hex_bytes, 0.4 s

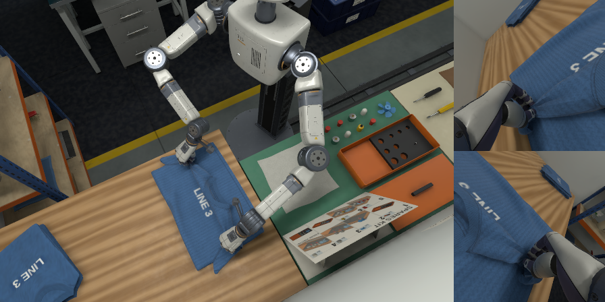R -225 1373 586, 6 100 5, -79 8 -61, 0, tips 18 46 122, 16 61 127, 3 52 123, -13 50 122, -27 51 109. L -40 1373 236, 7 100 4, 88 -8 47, 0, tips 17 -43 123, 22 -60 127, 4 -56 126, -12 -50 122, -28 -52 109. Base. Camera 2201, -4 91 42, 100 4 0

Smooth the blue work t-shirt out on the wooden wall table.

81976381D75180F805FFF8008008008008008008008008008008008008008008007FF8978278B2806802FFF800800800800800800800800800800800800800800800800800800
